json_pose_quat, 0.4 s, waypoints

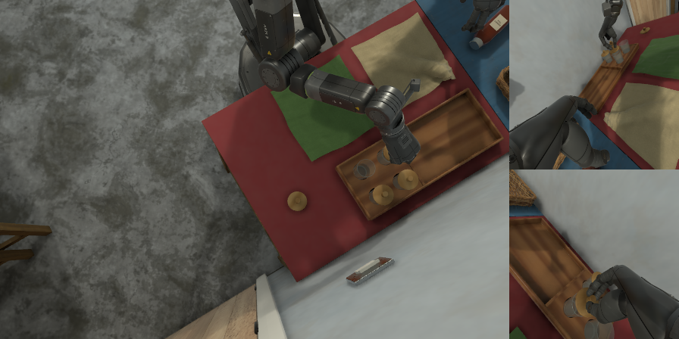R 525 -198 913, 0 0 -100, 100 9 0, 7, tips 15 37 124, 24 58 125, 6 59 125, -11 43 55, -22 42 51. L 375 184 977, 0 0 -100, -79 61 0, 68, tips 15 -6 124, 24 -88 125, 6 -88 125, -10 -40 67, -21 -39 60. Base. Camera 454 -646 2057, -12 11 -99, 66 75 0
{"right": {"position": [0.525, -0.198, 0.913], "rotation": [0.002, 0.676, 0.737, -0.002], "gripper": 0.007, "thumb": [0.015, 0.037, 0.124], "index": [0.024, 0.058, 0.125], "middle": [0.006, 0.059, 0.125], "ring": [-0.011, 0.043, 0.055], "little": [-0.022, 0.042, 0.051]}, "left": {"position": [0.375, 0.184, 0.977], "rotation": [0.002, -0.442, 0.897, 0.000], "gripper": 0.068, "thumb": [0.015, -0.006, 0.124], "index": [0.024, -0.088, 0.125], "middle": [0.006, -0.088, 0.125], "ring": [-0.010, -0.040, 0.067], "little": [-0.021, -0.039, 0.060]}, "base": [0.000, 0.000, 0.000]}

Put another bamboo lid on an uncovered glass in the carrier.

{"right": {"position": [0.524, -0.200, 0.899], "rotation": [-0.002, 0.679, 0.734, 0.002], "gripper": 0.000, "thumb": [0.016, 0.048, 0.121], "index": [0.023, 0.053, 0.124], "middle": [0.006, 0.054, 0.123], "ring": [-0.010, 0.042, 0.056], "little": [-0.021, 0.041, 0.052]}, "left": {"position": [0.374, 0.183, 0.978], "rotation": [0.002, -0.443, 0.897, -0.003], "gripper": 0.067, "index": [0.024, -0.089, 0.125], "ring": [-0.010, -0.040, 0.066]}}
